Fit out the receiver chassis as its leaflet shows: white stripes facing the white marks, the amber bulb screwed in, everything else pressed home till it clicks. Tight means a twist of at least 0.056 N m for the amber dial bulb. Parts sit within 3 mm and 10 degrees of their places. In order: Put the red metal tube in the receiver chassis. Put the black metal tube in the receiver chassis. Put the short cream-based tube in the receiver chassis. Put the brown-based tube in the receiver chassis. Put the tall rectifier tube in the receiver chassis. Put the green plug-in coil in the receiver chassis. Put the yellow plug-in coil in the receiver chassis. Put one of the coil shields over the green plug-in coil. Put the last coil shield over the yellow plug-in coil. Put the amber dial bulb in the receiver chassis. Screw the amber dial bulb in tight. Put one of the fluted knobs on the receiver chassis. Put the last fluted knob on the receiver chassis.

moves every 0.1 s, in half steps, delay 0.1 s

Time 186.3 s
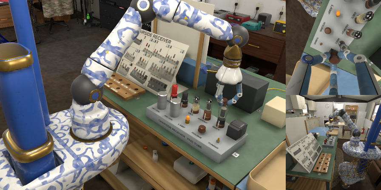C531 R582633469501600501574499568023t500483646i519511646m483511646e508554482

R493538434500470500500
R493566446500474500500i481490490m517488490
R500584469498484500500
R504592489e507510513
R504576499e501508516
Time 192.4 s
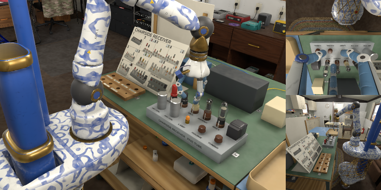C531 R550624461501600500480500598044t500470647i526515646m474515646e478535461

hold
R506504501500500502500
hold
hold
hold
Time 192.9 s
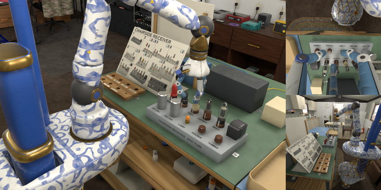C531 R550624461500600500478500598044t500470647i526515646m474515646e478535461

hold
hold
hold
hold
hold
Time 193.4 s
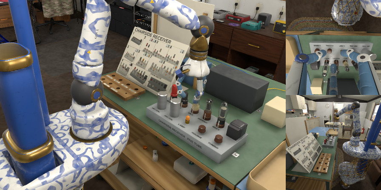C531 R550624461500600500478500598044t500470647i526515646m474515646e478535461

hold
hold
hold
hold
hold
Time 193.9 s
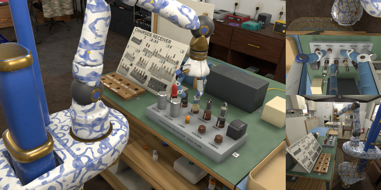C531 R550624461500600500478500598044t500470647i526515646m474515646e478535461

done
